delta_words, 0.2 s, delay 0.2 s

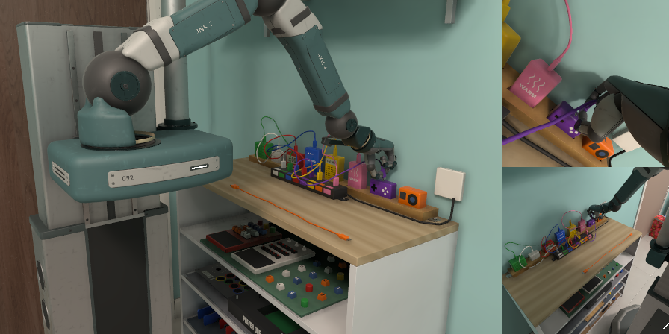R 363 299 1119, 32 94 13, 79 -34 51, 2, tips 18 34 107, 19 57 108, 6 45 63. Base. Camera 376, 0 24 97, 100 -1 0

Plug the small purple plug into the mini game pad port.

R left 1 away 2 close 2t500505498i501495498m500500500 B500500500
